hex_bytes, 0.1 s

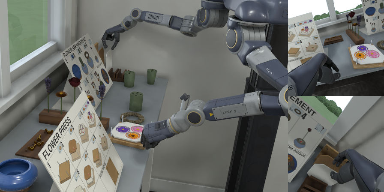R -143 550 2084, -15 99 2, -98 -15 16, 22, tips 15 28 124, 24 66 125, 6 65 125, -10 40 66, -22 39 60. L 82 657 1203, -7 92 40, 100 7 2, 0, tips 14 -38 125, 16 -55 126, 6 -43 74, -10 -40 66, -22 -39 60. Base. Camera 730, 3 37 93, 100 -9 0

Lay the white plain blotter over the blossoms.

7F97F686280C8027F7C48800800800800800800800800800800800800800800800800800800800800800FFF800800800800800800800800800800800800800800800800800800
